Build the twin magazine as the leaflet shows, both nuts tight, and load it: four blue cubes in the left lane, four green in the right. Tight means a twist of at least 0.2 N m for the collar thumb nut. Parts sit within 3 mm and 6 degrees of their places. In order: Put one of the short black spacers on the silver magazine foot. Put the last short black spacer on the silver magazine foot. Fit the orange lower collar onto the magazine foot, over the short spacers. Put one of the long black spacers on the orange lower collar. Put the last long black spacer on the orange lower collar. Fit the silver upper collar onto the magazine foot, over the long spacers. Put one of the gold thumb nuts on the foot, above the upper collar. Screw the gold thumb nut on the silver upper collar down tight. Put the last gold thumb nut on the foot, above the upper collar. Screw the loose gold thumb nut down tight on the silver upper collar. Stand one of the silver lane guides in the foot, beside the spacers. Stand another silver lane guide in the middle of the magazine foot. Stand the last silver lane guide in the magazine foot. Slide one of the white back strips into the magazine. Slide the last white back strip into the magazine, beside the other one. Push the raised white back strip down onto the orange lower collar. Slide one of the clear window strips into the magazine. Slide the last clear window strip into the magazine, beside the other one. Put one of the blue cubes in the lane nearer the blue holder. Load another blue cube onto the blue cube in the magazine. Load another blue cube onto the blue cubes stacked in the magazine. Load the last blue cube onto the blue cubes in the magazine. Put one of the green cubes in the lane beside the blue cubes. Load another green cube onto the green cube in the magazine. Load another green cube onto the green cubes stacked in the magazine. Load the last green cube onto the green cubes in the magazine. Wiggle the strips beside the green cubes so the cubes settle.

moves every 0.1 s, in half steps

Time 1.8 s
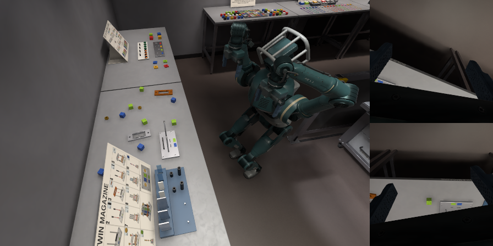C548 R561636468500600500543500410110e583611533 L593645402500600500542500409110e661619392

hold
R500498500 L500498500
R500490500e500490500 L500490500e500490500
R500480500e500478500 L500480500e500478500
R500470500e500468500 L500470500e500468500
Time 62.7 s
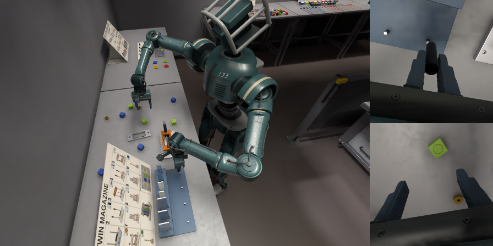C548 R431699462500600500402500482072e451617528 L488705362500600500482500598017e554646325

L474418560
L469420575500500500500
L465422583
L465422586
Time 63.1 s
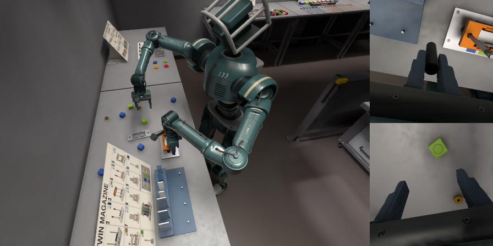C548 R431699462500600500402500482072e451617528 L482688378500600500482500598017e541641329

L467428582
L468434578e432466543
L476456562
L483480542
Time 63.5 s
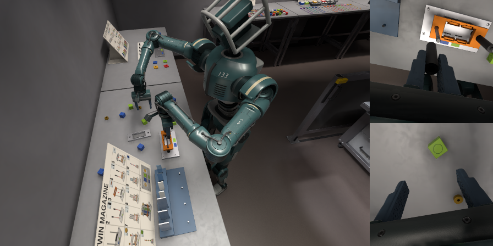C548 R431699462500600500402500482072e451617528 L476676393500600499482501598017e527634338

L492496519
hold
hold
hold
hold
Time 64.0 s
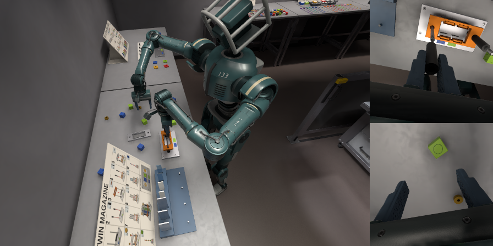C548 R431699462500600500402500482072e451617528 L475676395500600500482500598017e525634340

L490502498
L485506497
L487504497
L494502499500500503500
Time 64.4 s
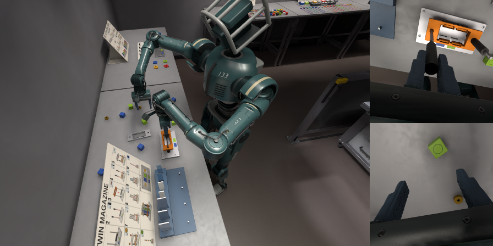C548 R431699462500600500402500482072e451617528 L473677394500600500482500598017e524634341

L500500500
hold
hold
L501504502502500499500
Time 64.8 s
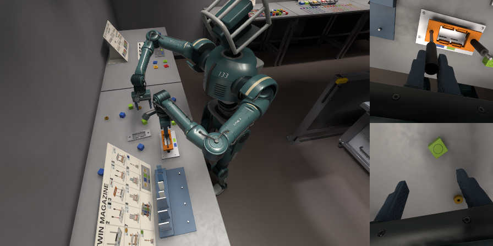C548 R431699462500600500402500482072e451617528 L473677394499600500482500598017e525635341

L501508502
L501512502
L501512502499500498500
L501512502
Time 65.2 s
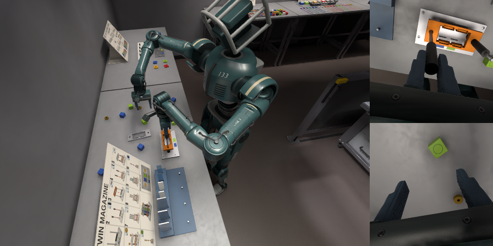C548 R431699462500600500402500482072e451617528 L473679395499600500482500598017e525636341

L501510504496502498500
L501510504
L501510504499500498500
L501512504
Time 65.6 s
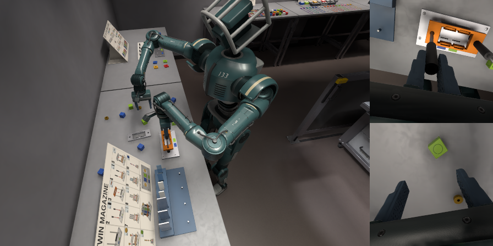C548 R431699462500600500402500482072e451617528 L473681395500600497482503598017e524636342

L501512504
L503512503
L503512503
hold
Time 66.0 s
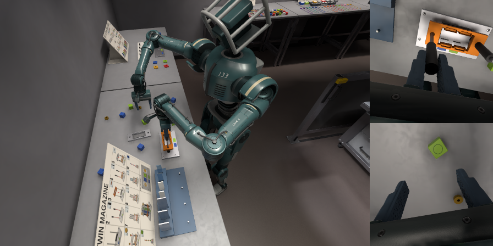C548 R431699462500600500402500482072e451617528 L473683395500600497482503598017e524637342

hold
hold
L503518500504500499500
L502536499507500499500
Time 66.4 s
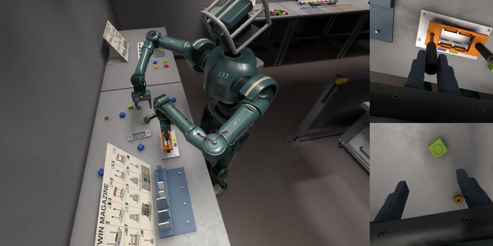C548 R431699462500600500402500482072e451617528 L473685395500600498482502598017e525638341

L502546499
L503550500
L503554500
L503554500
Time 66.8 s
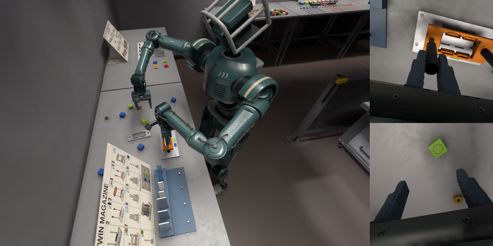C548 R431699462500600500402500482072e451617528 L473695394500600500482500598017e526644341

L503544500
L503534500
L503518500
hold
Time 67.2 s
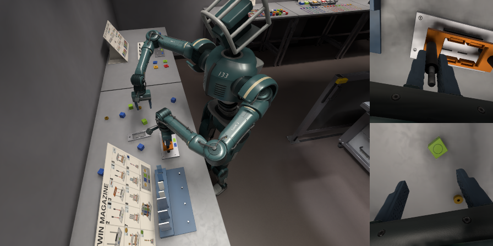C548 R431699462500600500402500482072e451617528 L473702394500600500482500598017e527647342

L503502500
hold
L500500500
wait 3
R498504491500486500510 L503500500500500500515
R496508480500470500500 L503498500
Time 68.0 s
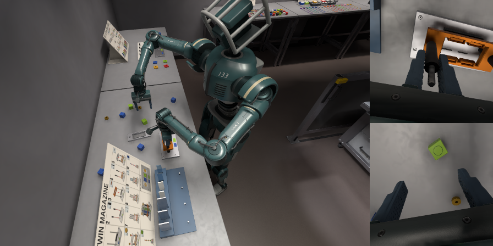C548 R431700461500600500403500475080e450617528 L473702395500600500482500598024e527647342

R492512465500450500500 L503482500
R489514452500434500500 L502460499
R488518448500426500500 L507436496
R487518446500422500500e481506443 L520424489
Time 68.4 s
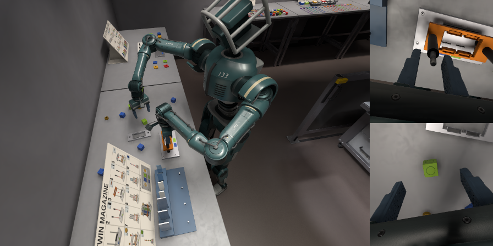C548 R428703451500600500427500432082e446618518 L475692394500600500482500598032e527644341

R487518446500420500500e484504443 L552438475
R488518445500422500500 L583464460
R488518445500422500500 L598484445
R488518445500422500500 L600496436
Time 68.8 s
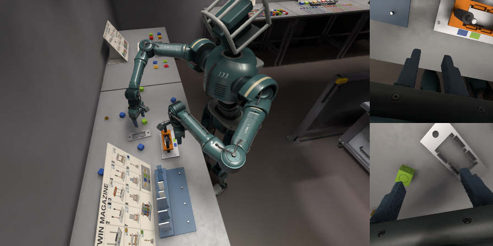C548 R426707439500600501478501403082e443620505 L492685384499600500482500598032e539640330

R488520448498422501500 L590500423
R489522452498428501500 L580502411
R489524462500444500500 L562502397
R494524477500464500500 L545502388
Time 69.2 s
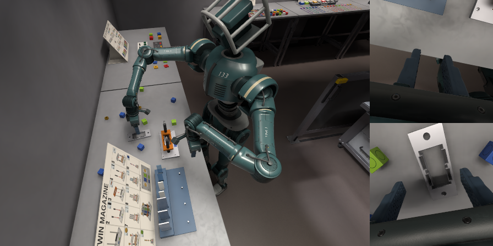C548 R423712430500600501524501403082e442625495 L507685364500600500482500598032e565638320

R497516490498482501500 L524502382
R499506496 L507502380
R500502500500500500500 L498514388
R500500500 L494530401
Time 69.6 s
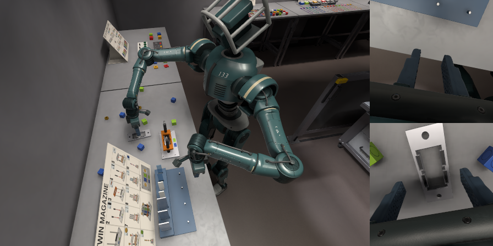C548 R423713429500600500529500404082e442627493 L509687340500600501482499598032e581635319

L495540434
L497540468e503500500
L498526491
hold
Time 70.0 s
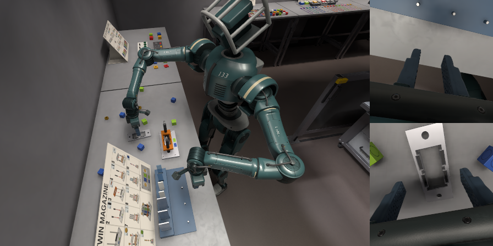C548 R423713429500600500529500404082e442627493 L508694333500600501482499598032e582635319

hold
L500500500
R500504500
R499516498
R497532497500502500500
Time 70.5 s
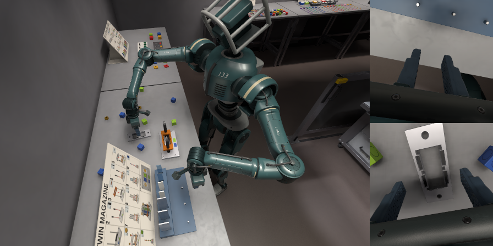C548 R423715429500600500529500404082e442627493 L508694333500600500482500598032e582635319

R497546497e502522483
R497552497e503520482
R497546497e503524482
R499536498
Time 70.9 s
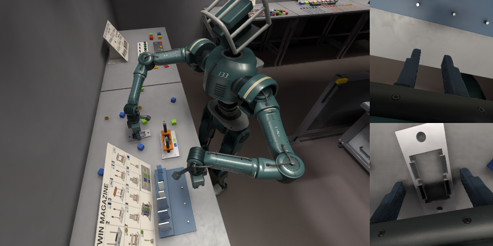C548 R422725428500600500528500404082e443632489 L508694333500600500482500598032e582635319

R500520500
hold
hold
R500498500500500500467
hold
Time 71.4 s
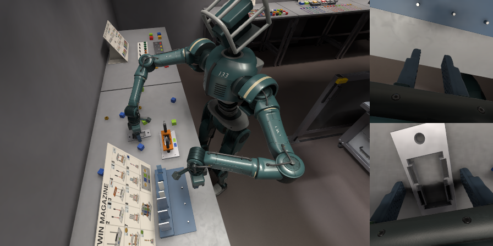C548 R422727428500600500528500404081e443634488 L508694333500600500482500598032e582635319

R500500500
hold
hold
hold
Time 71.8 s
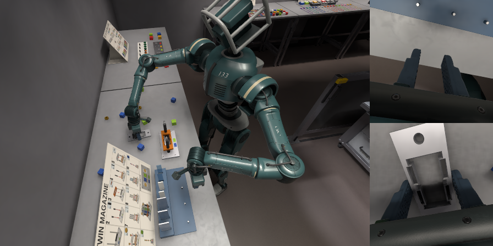C548 R422727428500600500528500404058e443634488 L508694333500600500482500598032e582635319

hold
hold
R500480500
R500456500500502500500
R502432499500504500500
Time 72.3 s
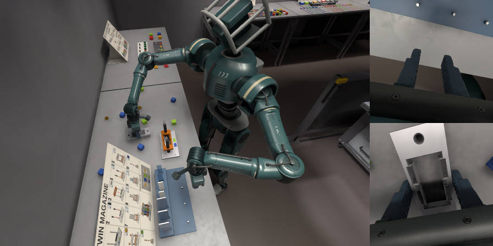C548 R422721428500600500527500404058e443632490 L508694333500600500482500598032e582635319

R507416496500506500500
R513408494500510500500
R519406492500516500500
R530408486500526500500e503444510
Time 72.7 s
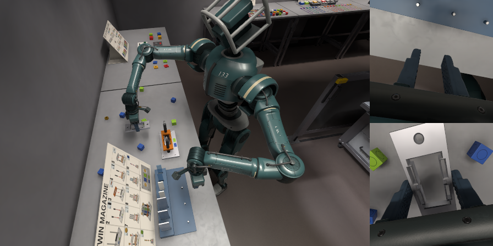C548 R426702427499600500517500402058e442621494 L508694333500600500482500598032e582635319

R542410481500536500500
R559420474502548499500
R571432470500558497500
R581450467499566498500
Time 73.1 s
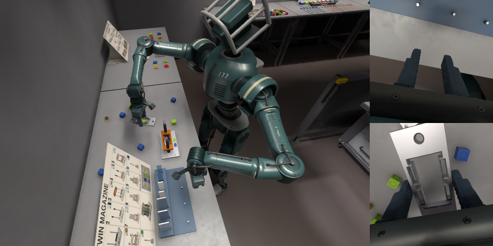C548 R439685421500600500479500402058e443611493 L508694333500600500482500598032e582635319

R587466464500570500500
R592480463500574500500e510468455
R592490461499576498500e514468447
R593496462499576498500e515476443
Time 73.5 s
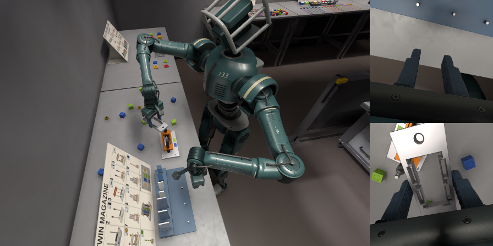C548 R459682413500600500431500428058e446604484 L508694333500600500482500598032e582635319

R592500463499576498500
R589500463500574500500
R584504464500570500500
R565510472500554500500
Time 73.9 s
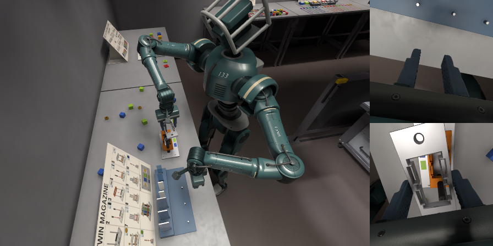C548 R477683405499600500404499472058e450601470 L508694333500600500482500598032e582635319

R541516484499534498500
R518512493499516498500
hold
R500498500
hold
R498498501
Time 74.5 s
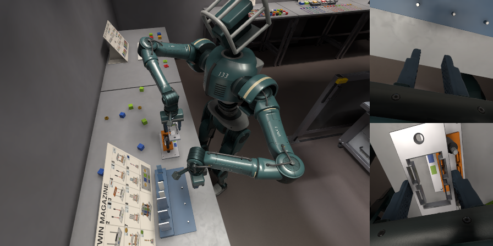C548 R481685404500600500402500482058e452601466 L508694333500600500482500598032e582635319

R485500507
R472500513
R460502520
R455502524
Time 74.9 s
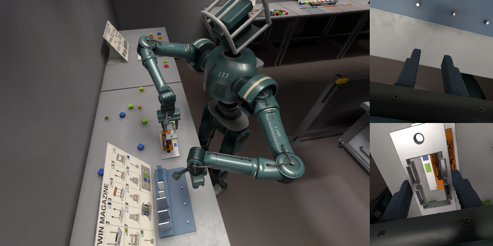C548 R476685406500600500402500482058e450602470 L508694333500600500482500598032e582635319

R463506521501500502500
R473510514e496500514
R485508507e499498506
hold
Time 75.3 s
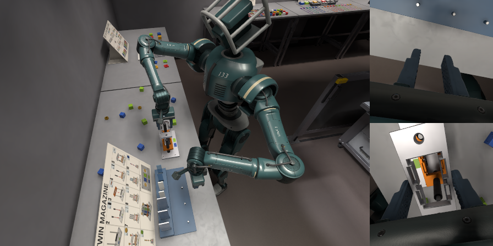C548 R469687410499600500402499482058e448602474 L508694333500600500482500598032e582636319

hold
R500498500
R500500500
R500504500
R502508499
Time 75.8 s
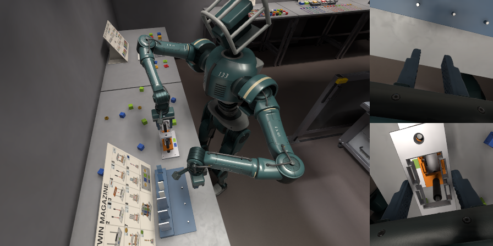C548 R469687410499600500402499482058e448602474 L508694333500600500482500598032e582636319

R502510499
R500508500500500497500
R498508501499500496500
R497508503496500495500
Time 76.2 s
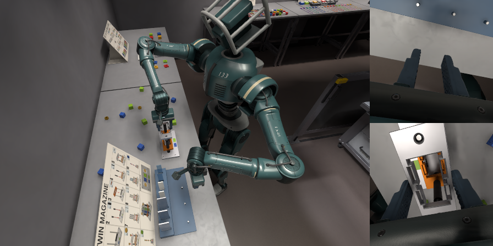C548 R469689409502600500402501482058e448604474 L508694333500600500482500598032e582636319

R497506503496500495500
R497506503497500497500
R495510504499500498500
R495512504
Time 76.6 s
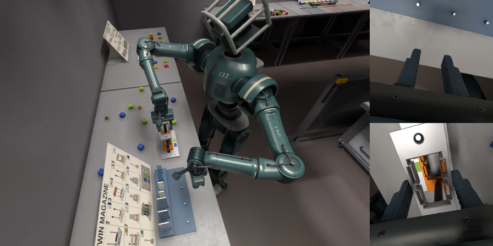C548 R469691409504600497402504482058e447606476 L508694333500600500482500598032e582636319

R495512504
R495510504
R497510503503500503500
R497508503504500505500
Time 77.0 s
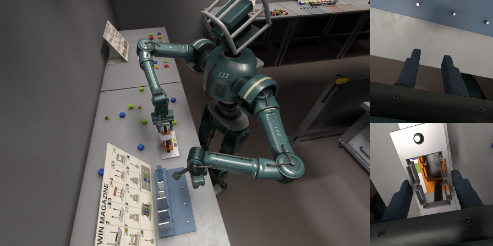C548 R469693409503600498402503482058e447607475 L508694333500600500482500598032e582636319

R498508501505500506500
R500506500505500506500
R500508500
R500508500
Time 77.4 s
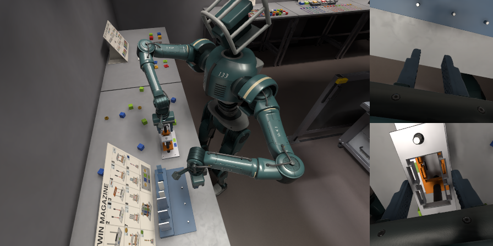C548 R469695409500600501402500482058e448607472 L508694333500600500482500598032e582636319

hold
hold
R500502500500500500514
hold
R501500502
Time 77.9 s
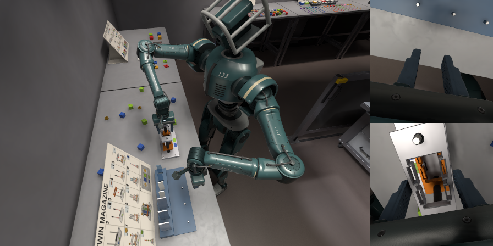C548 R469695409500600500402500482067e448607472 L508694333500600500482500598032e582636319

hold
R500496500
R499480498
R494460502500502500500
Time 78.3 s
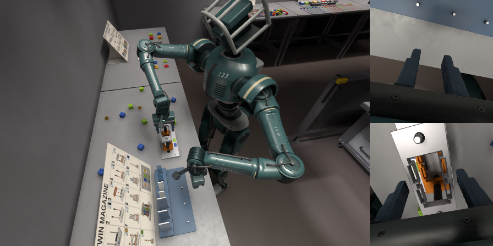C548 R469694410500600500402500482072e448606473 L508694333500600500482500598032e582636319

R470446514496510501500
R443444529492520499500
R416462543486530499500e490484594
R400484551483534498500
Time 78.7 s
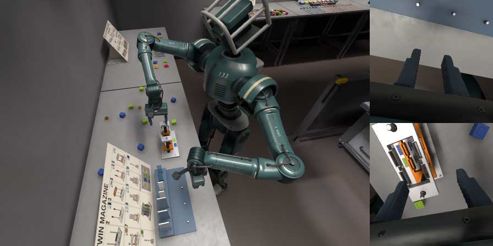C548 R458683415500600494400500496072e446601487 L508694333500600500482500598032e582636319

R392496555483536501500
R388500556483538504500
R388500556483538504500
R390500555483538504500e509516573
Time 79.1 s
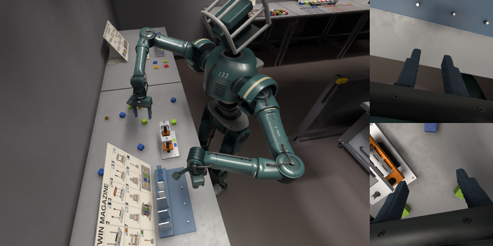C548 R435682427495598481403500524072e446605508 L508694333500600500482500598032e582636319

R387500557484538506500
R387498557484538508500
R387498557485538510500
R388498556485538510500
